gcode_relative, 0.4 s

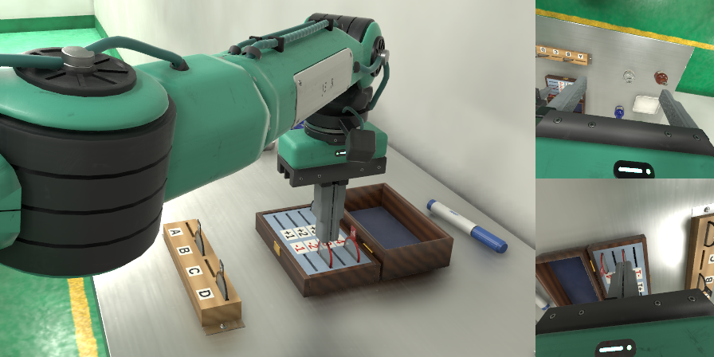R 751 23 67, 0 0 -100, -100 1 0, 0. L 551 309 325, 0 0 -100, 0 100 0, 110. Camera 458 -534 433, 33 84 -44, 93 -35 2

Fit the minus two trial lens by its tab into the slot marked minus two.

T1 G91 G1 X0.3 Y-0.7 Z-4.0 A0.0 B0.0 C0.0 S0.1
